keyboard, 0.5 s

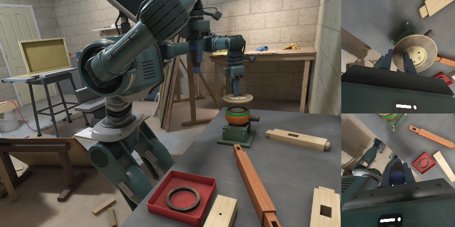R 80 98 794, 0 100 0, 48 0 -87, 28. L 256 279 947, 1 100 0, 2 0 -100, 29. Base. Camera 1227, -3 34 94, 100 10 0

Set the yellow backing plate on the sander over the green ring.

R> x27 L> a6 f18 s13 q1 x28
